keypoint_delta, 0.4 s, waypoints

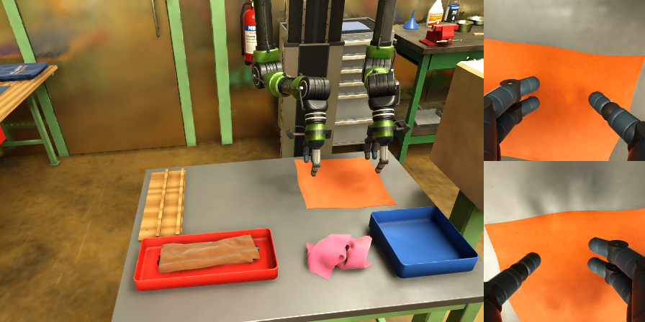R 196 627 938, 0 100 7, -2 -7 100, 49, tips 0 -34 146, 12 33 147, -12 32 147. L 394 625 943, 0 100 7, 3 7 -100, 51, tips 0 35 146, 12 -34 147, -12 -33 147. Base. Camera 1560, -2 54 84, 100 4 0

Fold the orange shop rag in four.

R497538514500502515501499500t500503500i500496500m500497500 L505538514499500524500498493t500493499i500506499m500506499 B500501500
